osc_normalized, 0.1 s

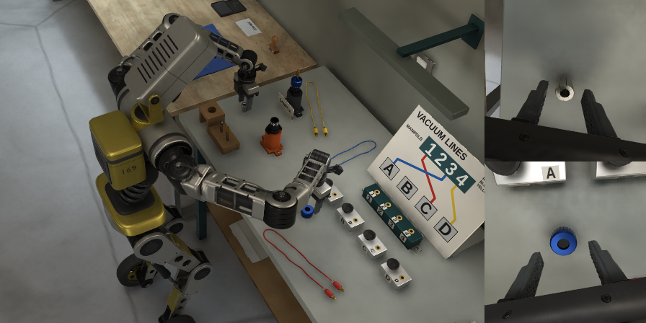R 441 -333 64, -1 0 -100, 13 -99 0, 62. L 507 201 43, 0 0 -100, 0 -100 0, 46. Base. Camera -363 -1154 1530, 36 55 -75, 86 -50 4

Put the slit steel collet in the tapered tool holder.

[0.000, 0.000, 0.000, 0.000, 0.000, 0.000, -0.13, 0.000, 0.000, 0.000, 0.000, 0.000, 0.000, 0.16, 0.000, 0.000, 0.000]
